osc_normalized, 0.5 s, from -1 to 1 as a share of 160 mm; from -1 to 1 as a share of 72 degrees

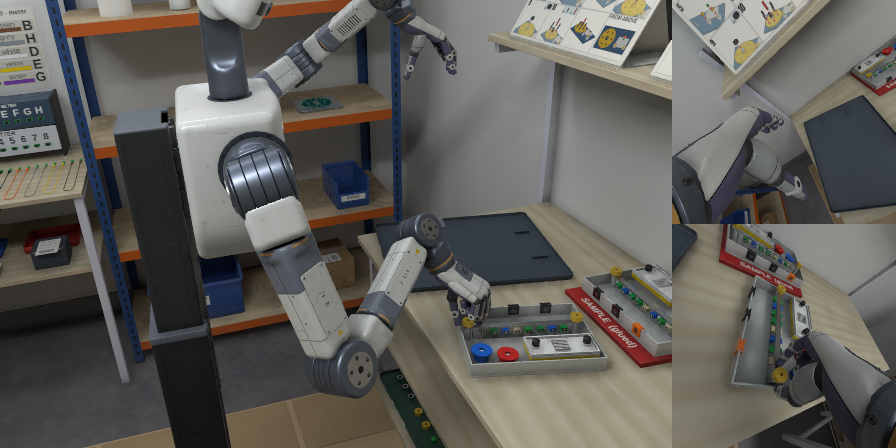R 468 -149 51, -1 -1 -100, 83 -56 -1, 15, tips 9 26 124, 23 66 126, 6 45 69, -10 42 62, -21 40 56. L 551 297 464, 0 0 -100, -100 0 0, 96, tips 15 12 123, 21 -106 124, 4 -106 125, -13 -107 122, -28 -104 102. Base. Camera -8 -1138 814, 19 88 -44, 97 -23 -6

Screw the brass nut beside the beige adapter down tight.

[0.000, 0.000, 0.000, 0.000, 0.000, 0.000, 1.00, 0.038, 0.088, -0.009, -0.024, -0.090, -0.017, 0.000, 0.000, 0.000, 0.000, 0.000, 0.000, 0.000, 0.000, 0.000, 0.000, 0.000, 0.000, 0.000, 0.000, 0.000, -1.00, 0.000, 0.000, 0.000, 0.000, 0.000, 0.000, 0.000, 0.000, 0.000, 0.000, 0.000, 0.000, 0.000, 0.000, 0.000, 0.000, 0.000, 0.000]
